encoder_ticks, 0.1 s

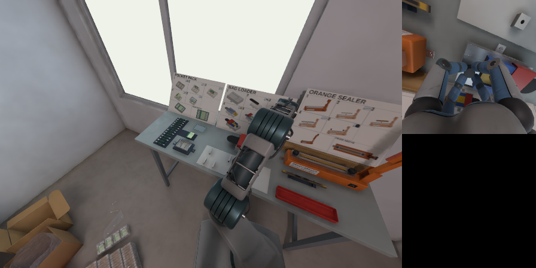R joints -44 76 33 81 0 66 -79, 561 -119 915, 0 0 -100, 68 73 0, 21, tips 0 -19 157, 20 0 157, 0 21 158, -20 0 157. Torso joints 546. Base. Camera 20 175 1520, 69 11 -71, 15 -99 0
1543,2913,2421,2969,2046,2802,1153,21,0,-19,157,20,0,157,0,21,158,-20,0,157,546,0,0,2048

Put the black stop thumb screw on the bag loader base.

1544,2911,2420,2973,2047,2798,1478,6,0,-11,154,8,0,152,0,8,152,-9,0,152,546,0,0,2048
